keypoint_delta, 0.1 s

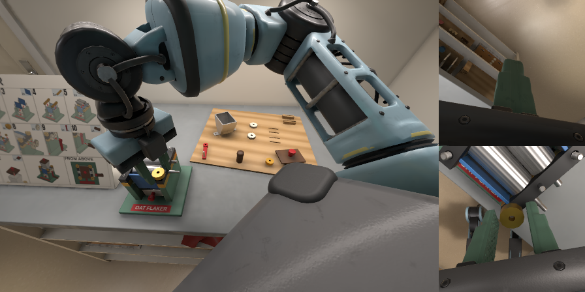R -131 255 186, 0 100 1, 56 -1 83, 32. L -433 139 -141, 0 100 0, -89 0 -45, 0. Base. Head -42 44. Camera 386, 0 69 72, 100 0 0

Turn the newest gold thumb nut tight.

R500500501524500490476501507 L500500500496500498504500502 B500500500
